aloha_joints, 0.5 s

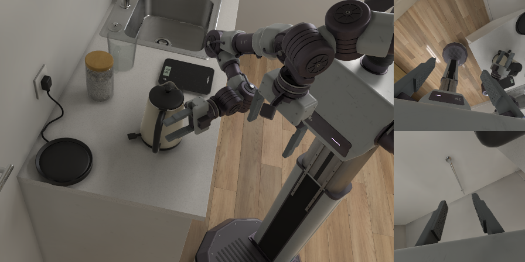R joints -7 58 -64 144 77 -21 107, 420 -296 245, 99 -4 -13, -12 19 -97, 54. L joints 161 4 -123 105 -40 62 -162, 378 -3 522, 0 0 -100, 0 -100 0, 104. Torso joints 919. Camera 926 300 1163, -48 -45 -75, -80 59 16
[2.812, 0.071, -2.151, 1.835, -0.700, 1.075, -2.820, 1.00, -0.129, 1.016, -1.117, 2.517, 1.336, -0.366, 1.863, 0.52, 0.919]

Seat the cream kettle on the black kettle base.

[2.810, 0.066, -2.153, 1.829, -0.700, 1.076, -2.823, 1.00, -0.403, 0.397, -0.761, 2.286, 1.442, -0.139, 1.490, 0.52, 0.918]
